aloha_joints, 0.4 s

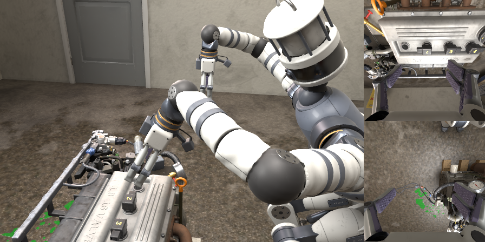R joints 163 60 81 103 -70 -105 44, 440 -301 712, 0 0 -100, 0 100 0, 120. L joints 155 46 84 100 -95 -82 54, 579 211 707, 47 1 -88, 1 100 1, 100. Torso joints 151. Camera 397 816 1167, 11 -88 -46, -99 -13 1
[2.699, 0.803, 1.465, 1.748, -1.651, -1.429, 0.944, 0.84, 2.845, 1.053, 1.414, 1.792, -1.222, -1.836, 0.764, 1.00, 0.151]

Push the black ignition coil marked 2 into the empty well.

[2.728, 0.794, 1.472, 1.733, -1.621, -1.457, 0.934, 0.84, 2.845, 1.053, 1.415, 1.792, -1.222, -1.835, 0.764, 1.00, 0.151]
